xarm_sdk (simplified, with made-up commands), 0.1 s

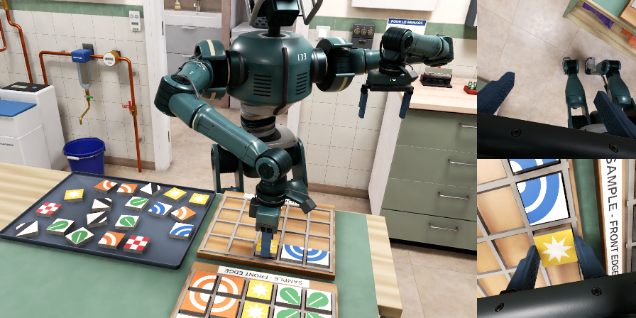R 565 -182 43, 1 -1 -100, 89 -46 1, 47. L 320 241 245, 0 1 -100, -22 -98 0, 110. Base. Camera 1247 -456 640, -85 25 -46, 26 96 3
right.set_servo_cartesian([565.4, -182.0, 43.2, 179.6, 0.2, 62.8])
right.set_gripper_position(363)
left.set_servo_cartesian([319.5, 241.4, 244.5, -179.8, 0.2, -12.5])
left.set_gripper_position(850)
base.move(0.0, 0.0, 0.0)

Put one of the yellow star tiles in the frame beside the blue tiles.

right.set_servo_cartesian([565.0, -181.8, 35.9, 179.5, 0.1, 62.9])
right.set_gripper_position(294)
left.set_servo_cartesian([319.4, 241.4, 244.6, -179.7, 0.2, -12.5])
base.move(-0.2, -0.1, 0.0)
